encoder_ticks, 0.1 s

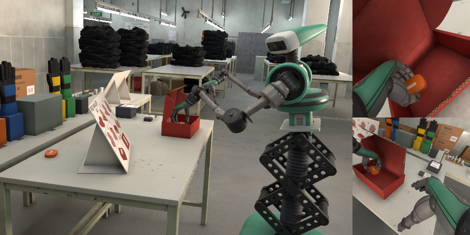R joints 45 37 -11 94 71 -82 2, 574 -214 951, -10 41 -91, 91 40 9, 96, tips 15 -12 123, 21 105 125, 4 106 126, -13 107 122, -27 101 104. L joints 53 22 -41 91 24 -80 33, 619 102 847, 0 0 -100, -100 9 0, 43, tips 15 -16 124, 21 -74 125, 4 -75 125, -13 -73 121, -28 -71 109. Torso joints 217. Base. Camera -86 1941 1305, 36 -91 -21, -92 -38 5
2557,2471,1926,3117,2858,1118,2074,96,15,-12,123,21,105,125,4,106,126,-13,107,122,-27,101,104,2647,2302,1584,3078,2317,1142,2429,43,15,-16,124,21,-74,125,4,-75,125,-13,-73,121,-28,-71,109,217,0,0,2048

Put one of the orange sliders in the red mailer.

2557,2471,1927,3118,2859,1118,2074,96,15,-12,123,21,105,124,4,106,126,-13,107,122,-28,105,102,2626,2299,1579,3043,2306,1192,2425,28,15,-34,121,21,-63,123,4,-70,124,-12,-70,121,-28,-71,109,217,0,0,2048
